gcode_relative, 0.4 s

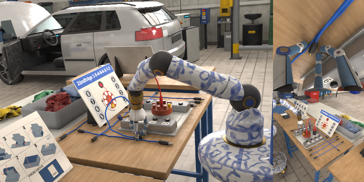R 575 -113 842, 6 -9 -99, 23 -97 10, 31, tips 0 -43 147, 12 7 147, -12 7 147. Base. Camera -28 1111 1496, 42 -86 -30, -91 -41 -9

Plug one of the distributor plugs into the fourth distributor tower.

G91 G1 X0.3 Y-0.2 Z-3.5 A0.0 B0.0 C0.0 S30.8
